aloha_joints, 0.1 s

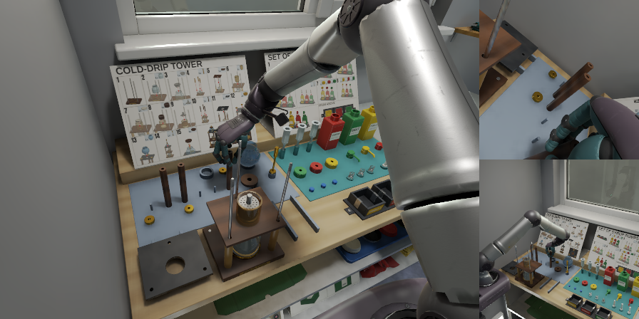R joints 18 62 10 66 32 66 -121, 615 -11 915, 0 3 -100, -2 100 3, 5, tips 16 35 123, 24 51 124, 6 60 125, -10 40 62, -20 38 55. Torso joints 749. Base. Camera 93 226 1383, 69 -36 -63, -41 -91 6
[0.319, 1.074, 0.170, 1.160, 0.558, 1.157, -2.108, 0.06, 0.016, 0.035, 0.123, 0.024, 0.051, 0.124, 0.006, 0.060, 0.125, -0.010, 0.040, 0.062, -0.020, 0.038, 0.055, 0.749, 0.000, 0.000, 0.000]

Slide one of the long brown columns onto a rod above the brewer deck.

[0.319, 1.064, 0.170, 1.162, 0.557, 1.162, -2.103, 0.00, 0.016, 0.048, 0.119, 0.023, 0.047, 0.123, 0.006, 0.052, 0.122, -0.010, 0.040, 0.063, -0.020, 0.038, 0.055, 0.749, 0.000, 0.000, 0.000]
